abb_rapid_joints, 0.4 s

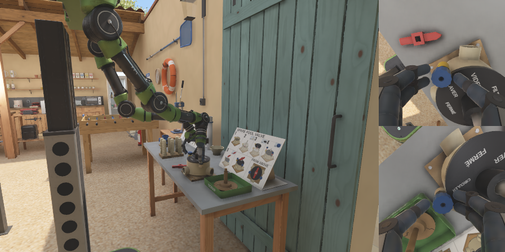R joints -19 31 46 -22 -104 -40, 574 -86 929, 4 7 -100, 52 85 8, 37, tips 0 -28 145, 12 26 147, -12 26 147. L joints -14 14 72 14 -53 155, 576 77 930, -7 5 -100, 82 -56 -9, 36, tips 0 27 145, 12 -26 147, -12 -26 147. Torso joints 836. Base. Camera 47 -1151 1329, 39 91 -17, 92 -40 -1
T_ROB_R: MoveAbsJ [-19.1,30.6,46.1,-22.4,-103.8,-39.8], vmax, fine, tool0;
T_ROB_R: g_MoveTo 36.8;
T_ROB_R: Set_thumb [0.0,-27.7,145.3];
T_ROB_R: Set_index [11.5,26.0,146.6];
T_ROB_R: Set_middle [-11.5,26.4,146.9];
T_ROB_L: MoveAbsJ [-14.4,13.9,71.7,14.0,-52.8,154.9], vmax, fine, tool0;
T_ROB_L: g_MoveTo 36.3;
T_ROB_L: Set_thumb [0.0,27.0,145.0];
T_ROB_L: Set_index [11.5,-26.3,146.6];
T_ROB_L: Set_middle [-11.5,-26.5,146.7];
Set_torso [836.4];
Set_base [0.0,0.0,0.0];

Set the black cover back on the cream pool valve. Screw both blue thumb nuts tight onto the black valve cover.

T_ROB_R: g_MoveTo 25.8;
T_ROB_R: Set_thumb [0.0,-22.7,145.3];
T_ROB_R: Set_index [11.5,21.0,146.6];
T_ROB_R: Set_middle [-11.5,19.5,146.9];
T_ROB_L: MoveAbsJ [-14.3,14.0,71.7,14.4,-53.1,154.2], vmax, fine, tool0;
T_ROB_L: g_MoveTo 26.4;
T_ROB_L: Set_thumb [0.0,23.0,145.0];
T_ROB_L: Set_index [11.5,-21.3,146.6];
T_ROB_L: Set_middle [-11.5,-21.5,146.7];
Set_base [0.2,0.1,0.0];
